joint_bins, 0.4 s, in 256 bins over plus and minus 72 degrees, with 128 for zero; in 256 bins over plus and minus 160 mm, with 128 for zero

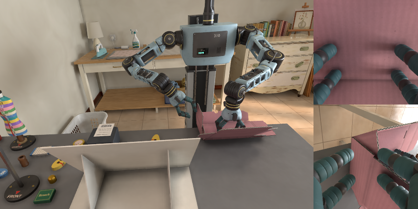R joints 18 63 -35 117 90 -57 -65, 418 -153 842, 15 66 -74, -15 75 64, 27, tips 19 -22 131, 19 21 131, -19 23 131, -19 -22 131. L joints 70 10 -88 66 73 -81 -32, 513 17 777, 0 0 -100, -1 100 0, 67, tips 19 41 131, 19 -42 131, -19 -40 131, -19 42 131. Torso joints 657. Base. Camera 1236 -294 1332, -88 -3 -47, 0 100 -6

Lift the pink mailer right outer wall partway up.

94 154 133 139 92 182 135 62 128 128 128 128 128 128 128 127 128 128 128 128 128 128 128 128 128 128 128 166 128 128 128 128 128 128 128 128 128 128 128 128 128 128 128 128
